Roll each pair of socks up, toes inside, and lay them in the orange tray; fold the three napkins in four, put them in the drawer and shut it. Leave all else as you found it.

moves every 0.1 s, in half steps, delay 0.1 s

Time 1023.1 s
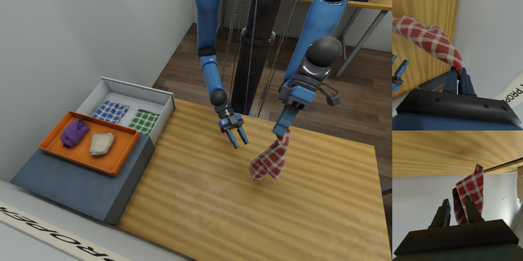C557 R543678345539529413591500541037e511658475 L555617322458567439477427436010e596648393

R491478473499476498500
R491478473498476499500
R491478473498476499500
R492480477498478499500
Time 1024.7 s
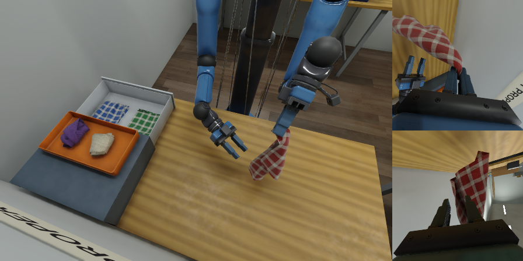C557 R541671332563526427576500565037e510657454 L555617322458567439477427436010e596648393

R510518478498518499497
R510520478498520499500
R510520478500520500500
R510518480501516498500
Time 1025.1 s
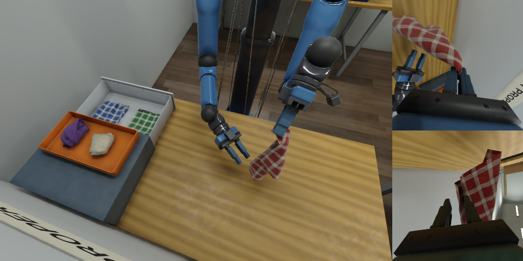C557 R543675327553525419584500555032e512657454 L555617322458567439477427436010e596648393

R507514481500514500500
R506510487500510500500
R504504493498506499500
R501502496
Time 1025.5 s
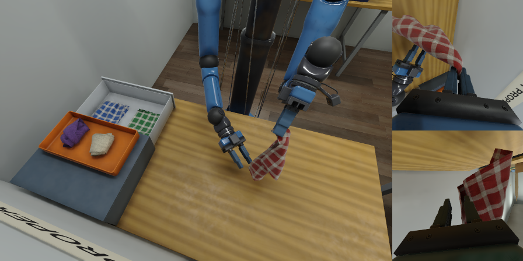C557 R545678323545524414588500547032e513656453 L555617322458567439477427436010e596648393

hold
hold
R501500498
R501500496
R504502493
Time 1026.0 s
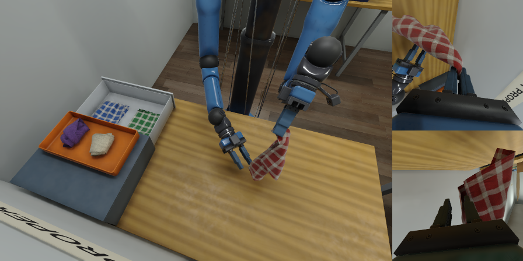C557 R545678322545524414589500546032e513656453 L555617322458567439477427436010e596648393

R507504490502500501500
R508504486
R507502483
R507504483
